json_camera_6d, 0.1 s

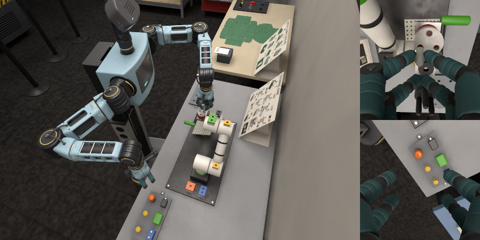R -154 241 860, 6 60 80, 61 61 -50, 58, tips 18 -37 131, 19 37 131, -19 37 131, -19 -37 131. L 143 -81 1141, 8 60 80, -93 -24 28, 7, tips 19 11 131, 19 -12 131, -19 -4 130, -19 7 130. Base. Camera 1896, -6 -60 -80
{"right": {"position": [-0.154, 0.241, 0.860], "rotation": [0.788, -0.522, 0.328, 0.613, 0.609, -0.504], "gripper": 0.058, "thumb": [0.018, -0.037, 0.131], "index": [0.019, 0.037, 0.131], "middle": [-0.019, 0.037, 0.131], "ring": [-0.019, -0.037, 0.131]}, "left": {"position": [0.143, -0.081, 1.141], "rotation": [-0.360, 0.762, -0.539, -0.930, -0.244, 0.277], "gripper": 0.007, "thumb": [0.019, 0.011, 0.131], "index": [0.019, -0.012, 0.131], "middle": [-0.019, -0.004, 0.130], "ring": [-0.019, 0.007, 0.130]}, "base": [0.000, 0.000, 0.000]}

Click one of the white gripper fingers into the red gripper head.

{"right": {"position": [-0.154, 0.241, 0.860], "rotation": [0.788, -0.521, 0.328, 0.613, 0.608, -0.505], "gripper": 0.058, "thumb": [0.018, -0.038, 0.131], "index": [0.019, 0.037, 0.131], "middle": [-0.019, 0.038, 0.131], "ring": [-0.019, -0.038, 0.131]}, "left": {"position": [0.143, -0.081, 1.141], "rotation": [-0.360, 0.761, -0.539, -0.929, -0.243, 0.277], "gripper": 0.000, "thumb": [0.019, 0.000, 0.126], "index": [0.019, 0.006, 0.123], "middle": [-0.019, 0.012, 0.121], "ring": [-0.019, -0.009, 0.122]}, "base": [0.000, 0.000, 0.000]}
